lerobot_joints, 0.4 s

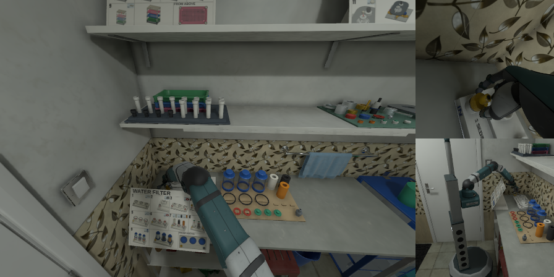R joints -18 61 71 12 0, 739 236 72, 0 0 -100, 95 31 0, 8, tips 0 31 124, 29 64 126, 6 44 72. Torso joints 731. Base. Camera 27 149 847, 83 -23 -50, -27 -96 0
{"j1.pos": -18.0, "j2.pos": 60.7, "j3.pos": 70.7, "j4.pos": 11.6, "j5.pos": 0.1, "grip.pos": 8, "thumb_x.pos": -0.2, "thumb_y.pos": 31.0, "thumb_z.pos": 123.9, "index_x.pos": 29.5, "index_y.pos": 63.6, "index_z.pos": 125.6, "middle_x.pos": 6.2, "middle_y.pos": 44.3, "middle_z.pos": 71.6, "t1.pos": 730.8, "forward.pos": 0.0, "left.pos": 0.0, "turn_left.pos": 0.0}

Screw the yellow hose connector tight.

{"j1.pos": -17.9, "j2.pos": 60.6, "j3.pos": 70.9, "j4.pos": 11.6, "j5.pos": 0.1, "grip.pos": 1, "thumb_x.pos": 16.5, "thumb_y.pos": 32.4, "thumb_z.pos": 122.1, "index_x.pos": 16.3, "index_y.pos": 60.4, "index_z.pos": 123.5, "middle_x.pos": 6.2, "middle_y.pos": 44.3, "middle_z.pos": 70.8, "t1.pos": 730.8, "forward.pos": 0.2, "left.pos": 0.0, "turn_left.pos": 0.0}
